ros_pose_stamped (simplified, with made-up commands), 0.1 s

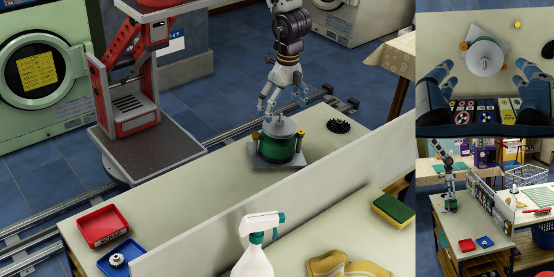R 780 36 183, 0 0 -100, 1 100 0, 111, tips 19 -64 146, 18 63 147, -18 64 147, -18 -64 147. Base. Camera 1536 -772 911, -64 46 -61, 58 81 0
pose: {position: {x: 0.7801, y: 0.0359, z: 0.1831}, orientation: {x: 0.006, y: 1.000, z: 0.001, w: 0.001}}
gripper: {position: 0.1113}
thumb: {thumb_x: 0.0187, thumb_y: -0.0639, thumb_z: 0.1464}
index: {index_x: 0.0184, index_y: 0.0634, index_z: 0.1466}
middle: {middle_x: -0.0184, middle_y: 0.0640, middle_z: 0.1469}
ring: {ring_x: -0.0184, ring_y: -0.0638, ring_z: 0.1470}
base: {forward: 0.0000, left: 0.0000, turn_left: 0.000}

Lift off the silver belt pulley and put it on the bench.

pose: {position: {x: 0.7806, y: 0.0367, z: 0.1521}, orientation: {x: 0.007, y: 1.000, z: 0.001, w: 0.001}}
gripper: {position: 0.1120}
thumb: {thumb_x: 0.0187, thumb_y: -0.0645, thumb_z: 0.1464}
index: {index_x: 0.0184, index_y: 0.0645, index_z: 0.1465}
middle: {middle_x: -0.0184, middle_y: 0.0645, middle_z: 0.1468}
ring: {ring_x: -0.0184, ring_y: -0.0641, ring_z: 0.1469}
